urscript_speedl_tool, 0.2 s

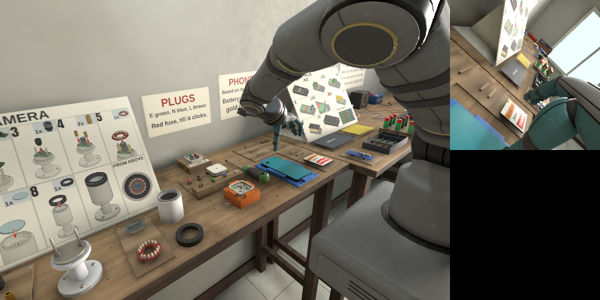R 174 247 639, 17 96 21, 78 -26 57, 81, tips 13 -10 103, 18 86 105, 4 90 105. Base. Camera 357, -2 39 92, 100 5 0

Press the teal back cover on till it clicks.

halt
